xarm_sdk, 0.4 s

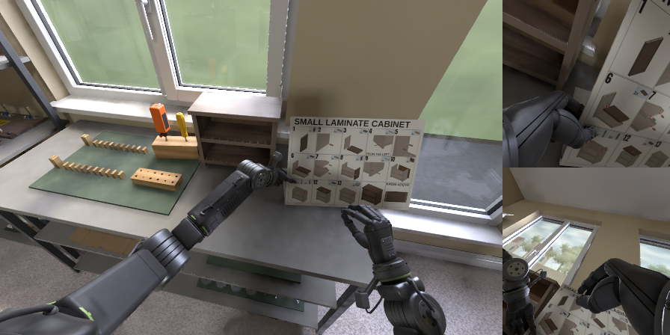R 467 -138 930, 79 54 -28, 32 3 95, 2, tips 13 31 105, 18 46 106, 3 45 105, -11 46 102, -23 47 91. L 664 -16 819, 16 -86 -49, -84 -37 39, 0, tips 13 -31 104, 21 -41 105, 6 -41 105, -8 -34 48, -18 -35 43. Base. Head 12 42. Camera 135 17 1341, 73 15 -67, 21 -98 0
right.set_servo_cartesian([466.6, -138.0, 930.3, 106.8, -8.9, 122.0])
right.set_gripper_position(17)
right.move_thumb(12.8, 31.3, 104.7)
right.move_index(17.6, 45.6, 105.6)
right.move_middle(3.0, 45.5, 105.3)
right.move_ring(-10.5, 46.2, 102.3)
right.move_little(-23.5, 47.2, 91.3)
left.set_servo_cartesian([664.3, -16.0, 819.4, 141.5, -51.6, -34.0])
left.set_gripper_position(0)
left.move_thumb(13.0, -31.1, 103.6)
left.move_index(20.8, -41.5, 104.7)
left.move_middle(6.4, -41.3, 105.1)
left.move_ring(-7.9, -34.1, 47.8)
left.move_little(-18.1, -34.6, 43.2)
base.move(0.0, 0.0, 0.0)
head.move(11.9, 42.0)

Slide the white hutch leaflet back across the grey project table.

right.set_servo_cartesian([466.6, -138.3, 930.3, 106.8, -8.9, 121.9])
right.set_gripper_position(19)
right.move_middle(3.0, 45.4, 105.3)
right.move_little(-23.1, 47.9, 91.5)
left.set_servo_cartesian([625.3, -29.6, 820.1, 141.0, -51.8, -25.3])
left.move_thumb(14.6, -49.6, 96.3)
left.move_index(17.6, -33.2, 100.8)
left.move_middle(4.4, -33.3, 100.1)
left.move_ring(-8.9, -35.1, 46.8)
left.move_little(-17.9, -34.7, 42.7)
base.move(0.0, -0.1, 0.0)
head.move(11.8, 42.0)
